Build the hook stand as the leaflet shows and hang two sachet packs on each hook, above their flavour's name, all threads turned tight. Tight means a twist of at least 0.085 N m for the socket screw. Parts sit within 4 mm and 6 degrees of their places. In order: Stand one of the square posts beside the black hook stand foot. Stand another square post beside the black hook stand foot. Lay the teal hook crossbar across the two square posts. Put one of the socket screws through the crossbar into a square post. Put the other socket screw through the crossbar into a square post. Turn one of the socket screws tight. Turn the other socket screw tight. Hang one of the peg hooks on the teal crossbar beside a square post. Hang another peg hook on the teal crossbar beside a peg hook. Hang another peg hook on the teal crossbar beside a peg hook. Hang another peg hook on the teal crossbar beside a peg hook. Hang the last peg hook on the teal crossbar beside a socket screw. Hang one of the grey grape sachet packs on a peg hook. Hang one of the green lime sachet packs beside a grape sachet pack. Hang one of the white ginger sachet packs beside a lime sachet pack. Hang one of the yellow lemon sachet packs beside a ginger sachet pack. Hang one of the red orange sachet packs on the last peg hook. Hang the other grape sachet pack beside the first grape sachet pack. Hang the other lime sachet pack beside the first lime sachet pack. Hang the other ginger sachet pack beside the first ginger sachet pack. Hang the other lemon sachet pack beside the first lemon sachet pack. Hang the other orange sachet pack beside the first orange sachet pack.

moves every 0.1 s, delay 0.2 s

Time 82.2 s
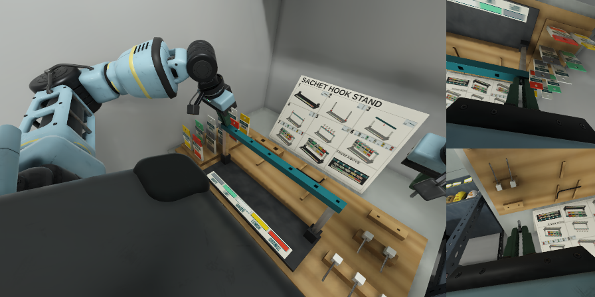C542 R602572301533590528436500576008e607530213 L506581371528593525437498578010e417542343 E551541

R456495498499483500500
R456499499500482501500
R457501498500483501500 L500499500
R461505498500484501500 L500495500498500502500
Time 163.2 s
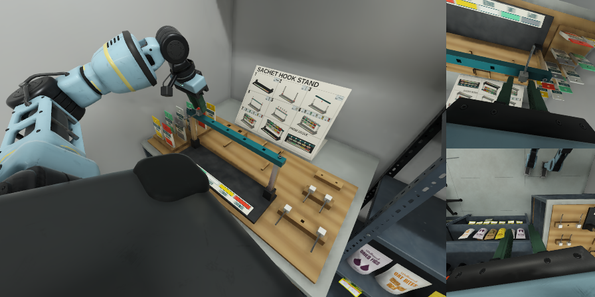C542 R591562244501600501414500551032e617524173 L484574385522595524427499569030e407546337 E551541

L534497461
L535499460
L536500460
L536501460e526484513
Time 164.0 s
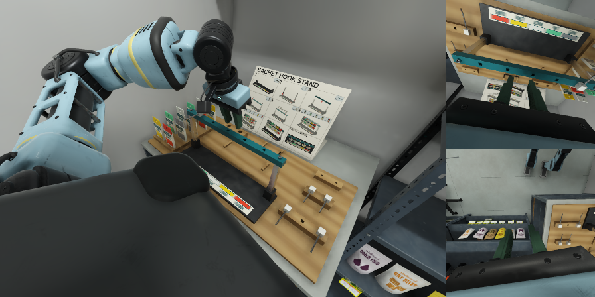C542 R591562244500600501414500551032e617524173 L513571352521595524427499569030e424535346 E551541

L536500461
L536501460e546479504
L535500460e550478499
L535501460500500499500e551483497
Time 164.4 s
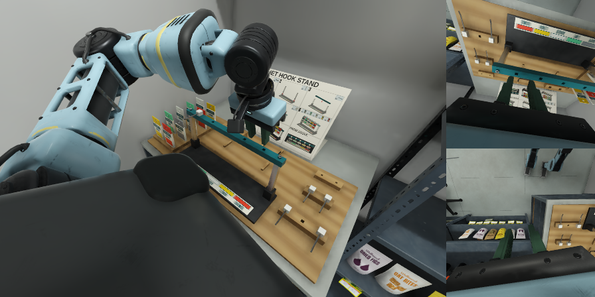C542 R591562244501600501414500551032e617524173 L528570335521595524427499569030e443526350 E551541

L534506461e552488494
L529517465501500498503e545493494
L522531471503500496500
L513542479505500494500
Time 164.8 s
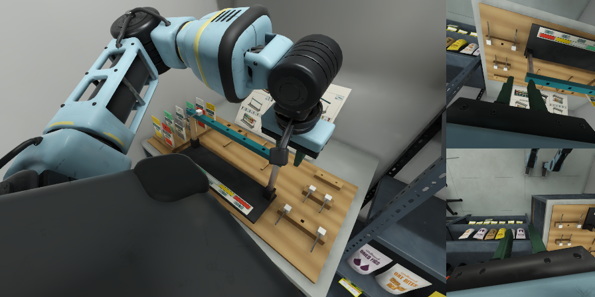C542 R591561244501600501414500551032e617524173 L543572318522594525427499568030e465518348 E551541

L504549487505500494500
L500551494505500494500e517524502
L500552500504501495500e514528502
L504550506503501496500e510529503
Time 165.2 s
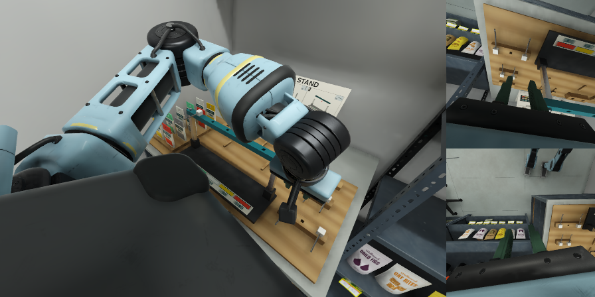C542 R591562244500600501414500551032e617524173 L548591310529590532427499568033e480523347 E551541

L507550514e505530503
L507536515501500499500
L502518508
hold
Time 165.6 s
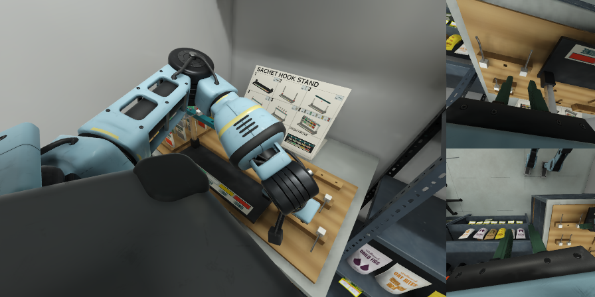C542 R591561244501600501414500551032e617524173 L550613313533588535427500568033e485535348 E551541

hold
hold
L503508504
L505515508
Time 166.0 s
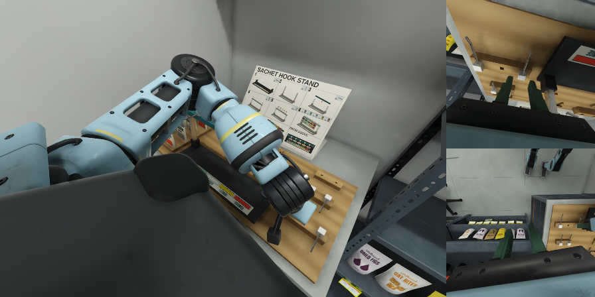C542 R591562244500600501414500551032e617524173 L550615314533587536427500569033e485538349 E551541

L505517508
L504513506
L503508503
L501503502
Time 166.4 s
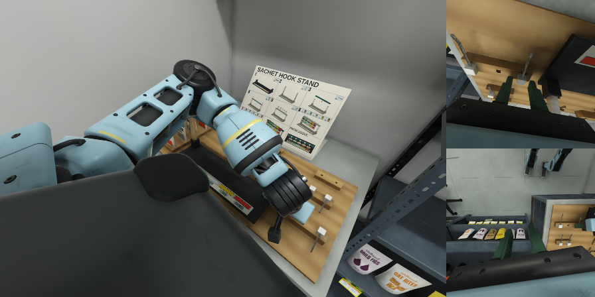C542 R591562244500600501414500551032e617524173 L552621317533588535427500568033e485541349 E551541

L500501501
hold
L500500500500500500467
hold
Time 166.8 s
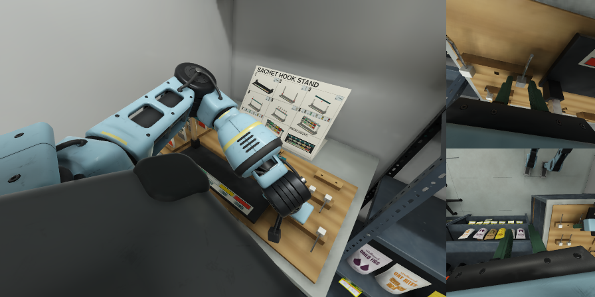C542 R591562244500600501414500551032e617524173 L552622318533588535427500569033e485543349 E551541

hold
hold
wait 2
L500495500
L500490500
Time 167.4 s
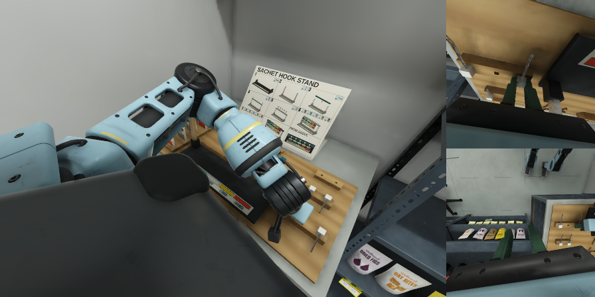C542 R591562244500600501414500551032e617524173 L552622318533588535427500569017e485543349 E551541

L500487500e499489500
L499485498
L496477487
L493465477
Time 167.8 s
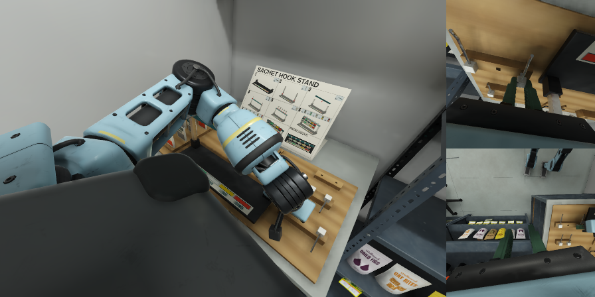C542 R591562244500600501414500551032e617524173 L553619318533587535427500569017e485540349 E551541

L495456481e502472495
L499451492e495468496
L501448498e491470496
L501449500e489472496
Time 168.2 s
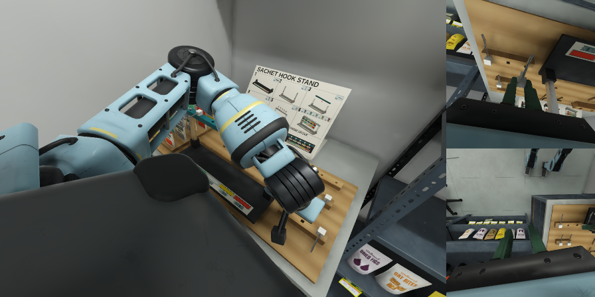C542 R591562244500600501414500551032e617524173 L550605311533587535427500569017e485532348 E551541

L499448503e485472496
L495451507e479478499
Re500498499 L484464519e466489504
L474478531e451500509
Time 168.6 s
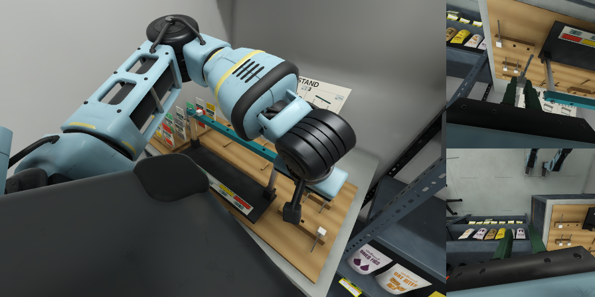C542 R591562244500600501414500551032e617524173 L551582311533588535427500569017e480519346 E551541

L467492538e444511510
Re500500500 L467495540
L466501539
L466501539
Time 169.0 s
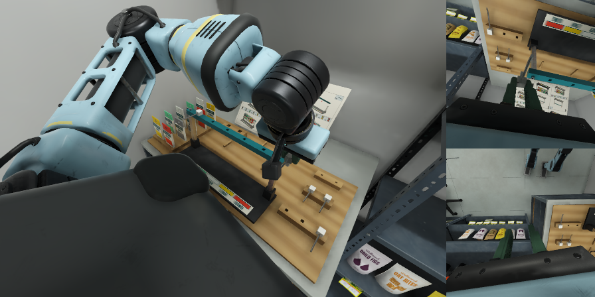C542 R591562244501600501414500551032e617523172 L541571323533588535427500569017e461518349 E551541

L466499540
L466500540
L466500540
L466500540
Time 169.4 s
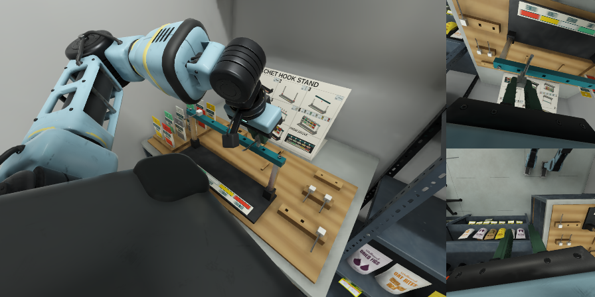C542 R591562244500600501414500551032e617524173 L526571340533588535427500569017e436529349 E551541

L466500540
L466500540
L466500540
L468501538
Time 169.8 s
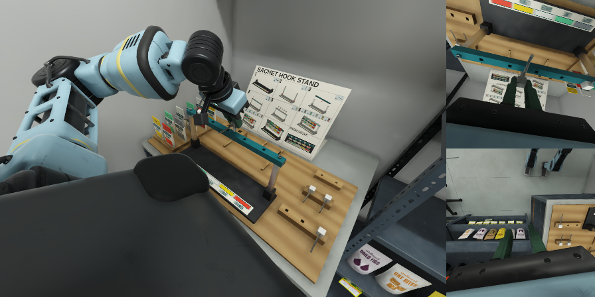C542 R591562244500600501414500551032e617524173 L511571357533588535427500569017e418539343 E551541

L475508529
L483514519
L492510510
hold
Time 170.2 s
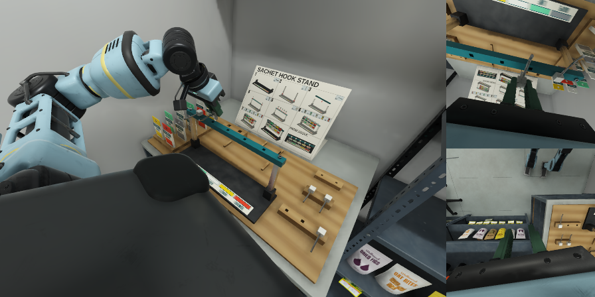C542 R591562244500600501414500551032e617524173 L498572372533588535427500569017e408546337 E551541

L500500500
hold
hold
L501501500
L501503500
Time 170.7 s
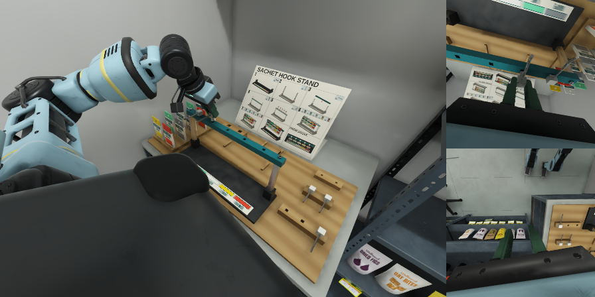C542 R591562244500600501414500551032e617524173 L495575375533588535427500569017e406547335 E551541

L500504500
L500504500
L500503500
L500504499
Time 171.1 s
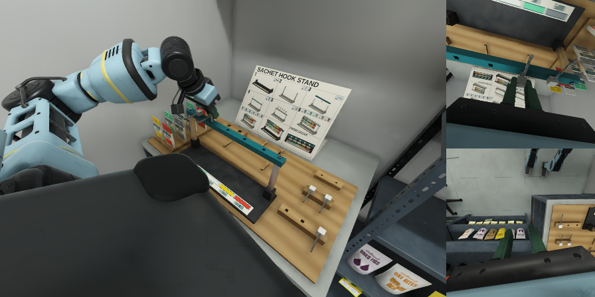C542 R591562244500600501414500551032e617524173 L495576375533588535427500569017e406547335 E551541

L500507499e499504498
L500509500e499504498
L500508500e499503498
L500504500e500501499
